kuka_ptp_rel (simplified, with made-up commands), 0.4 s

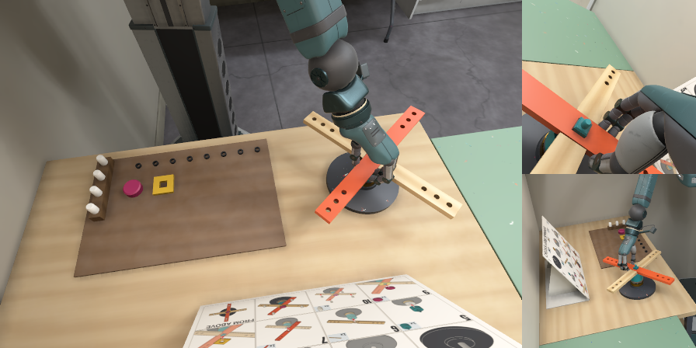R joints -54 70 75 -2 7, 450 560 110, -6 5 -100, 67 74 0, 30, tips 13 22 124, 24 67 124, 6 68 125. Torso joints 820. Base. Camera 774 392 605, -51 -9 -86, -9 99 -5

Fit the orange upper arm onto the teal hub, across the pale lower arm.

PTP_REL {A1 -0.06, A2 0.12, A3 -0.11, A4 -0.02, A5 0.05}
GRIP(34.9)
SET_thumb({thumb_x -4.7, thumb_y -34.9, thumb_z 10.1})
SET_index({index_x 3.0, index_y 16.1, index_z 3.3})
SET_middle({middle_x 0.3, middle_y 17.7, middle_z 5.4})
